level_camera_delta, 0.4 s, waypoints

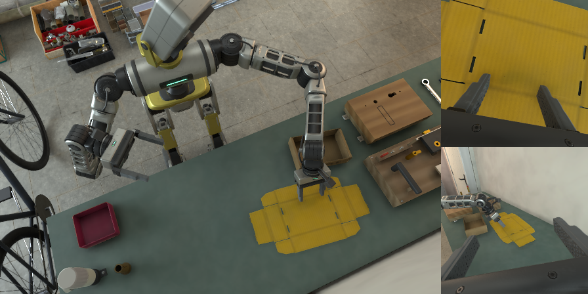R -218 753 288, 95 16 -26, -22 -19 -96, 110. L 289 1050 256, 13 87 -47, -97 0 -26, 70. Base. Camera 1081, -3 92 39, 100 4 0

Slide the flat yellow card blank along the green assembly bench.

R501500500 L534516509501500500500 B500500500
